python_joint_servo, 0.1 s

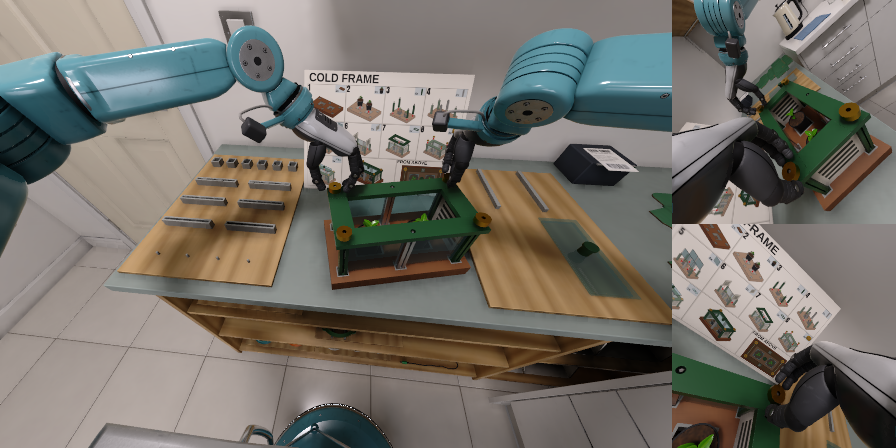R joints 130 39 -111 106 72 -73 81, 588 -187 980, 0 -1 -100, 98 -19 0, 32, tips 15 24 124, 24 70 125, 7 70 126. L joints 114 32 -92 91 113 -59 -24, 534 45 979, 0 1 -100, -17 98 1, 32, tips 15 -23 125, 24 -70 126, 7 -70 126. Torso joints 205. Base. Head 6 49. Camera 190 8 1255, 66 7 -75, 10 -100 0
right.servo_j([2.268, 0.689, -1.944, 1.857, 1.255, -1.270, 1.410])
right.gripper.move(0.032)
right.move_thumb(0.015, 0.024, 0.124)
right.move_index(0.024, 0.070, 0.125)
right.move_middle(0.007, 0.070, 0.126)
left.servo_j([1.989, 0.554, -1.611, 1.594, 1.977, -1.034, -0.413])
left.gripper.move(0.032)
left.move_thumb(0.015, -0.023, 0.125)
left.move_index(0.024, -0.070, 0.126)
left.move_middle(0.007, -0.070, 0.126)
torso.move(0.205)
base.move(0.000, 0.000, 0.000)
head.move(0.100, 0.851)

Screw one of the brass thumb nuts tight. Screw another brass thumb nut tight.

right.servo_j([2.229, 0.808, -1.902, 1.842, 1.356, -1.042, 0.916])
left.servo_j([2.111, 0.591, -1.751, 1.779, 1.710, -0.884, 0.211])
left.move_thumb(0.015, -0.023, 0.124)
left.move_index(0.024, -0.071, 0.126)
head.move(0.102, 0.848)
